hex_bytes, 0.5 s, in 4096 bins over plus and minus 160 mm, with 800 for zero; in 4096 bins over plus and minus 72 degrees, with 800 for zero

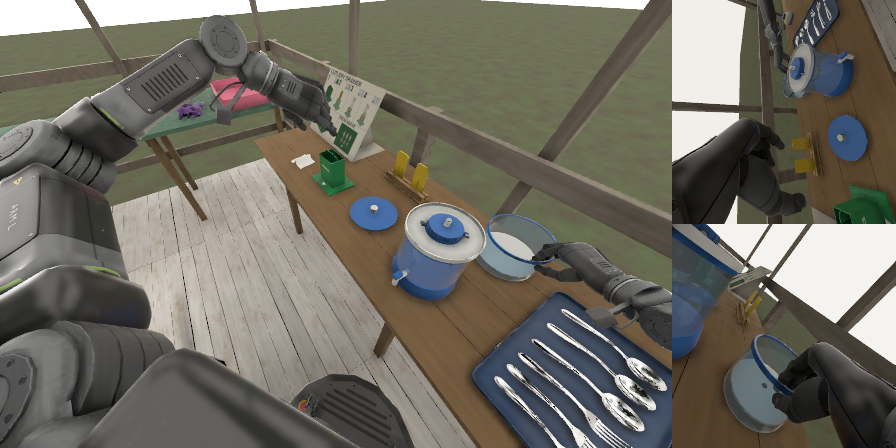R 482 484 291, -5 88 48, -10 -48 87, 0, tips 16 38 124, 21 52 125, 4 52 124, -12 57 122, -28 60 110. L -49 244 517, 27 80 54, -90 0 44, 45, tips 15 -6 125, 15 -87 126, 6 -44 74, -10 -41 65, -22 -39 60. Base. Head 24 45. Camera 576, -2 75 67, 100 2 0

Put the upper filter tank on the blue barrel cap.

7FA8C65BA8068097ECFFC7F78287E87FC7D37F07FF7EB7F87FE7F27F18008008007FB7FA807800800800895800800800800800800800800800800800800800800800800800800800800
